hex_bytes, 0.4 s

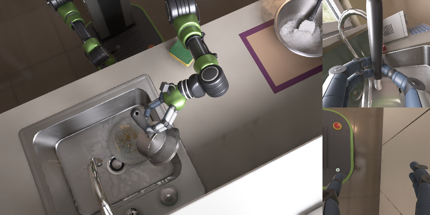R -219 1367 569, 45 89 -6, 53 -32 -79, 126, tips 0 -75 146, 12 74 147, -12 74 147. L -41 821 152, -67 13 -74, -61 49 63, 12, tips 0 17 144, 12 -15 145, -12 -10 142. Camera 1933, 0 97 25, 100 0 0

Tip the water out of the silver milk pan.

80080080080080080000080080080080080080080080080069D782632818838B98FF4800800800800800800800800800
